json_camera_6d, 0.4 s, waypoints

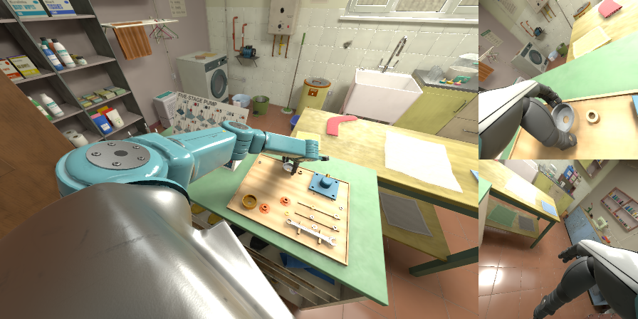R 535 394 51, 0 71 70, 92 -27 28, 96, tips 15 -12 123, 21 106 124, 4 106 125. L 242 34 773, 0 71 70, 16 69 -70, 67, tips 15 -6 124, 24 -88 125, 7 -88 125. Base. Head 53 45. Camera 1458, 0 -71 -70
{"right": {"position": [0.535, 0.394, 0.051], "rotation": [-0.391, -0.645, 0.657, 0.920, -0.272, 0.280], "gripper": 0.096, "thumb": [0.015, -0.012, 0.123], "index": [0.021, 0.106, 0.124], "middle": [0.004, 0.106, 0.125]}, "left": {"position": [0.242, 0.034, 0.773], "rotation": [0.987, -0.117, 0.113, 0.162, 0.692, -0.703], "gripper": 0.067, "thumb": [0.015, -0.006, 0.124], "index": [0.024, -0.088, 0.125], "middle": [0.007, -0.088, 0.125]}, "base": [0.000, 0.000, 0.000], "head": [0.922, 0.779]}

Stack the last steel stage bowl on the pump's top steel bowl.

{"right": {"position": [0.535, 0.394, 0.051], "rotation": [-0.391, -0.645, 0.657, 0.920, -0.272, 0.281], "gripper": 0.096, "thumb": [0.015, -0.012, 0.123], "index": [0.021, 0.106, 0.124], "middle": [0.004, 0.106, 0.125]}, "left": {"position": [0.242, 0.034, 0.773], "rotation": [0.985, -0.116, 0.127, 0.172, 0.689, -0.704], "gripper": 0.055, "thumb": [0.015, -0.012, 0.124], "index": [0.024, -0.083, 0.125], "middle": [0.007, -0.083, 0.125]}, "base": [0.000, 0.000, 0.000], "head": [0.922, 0.779]}
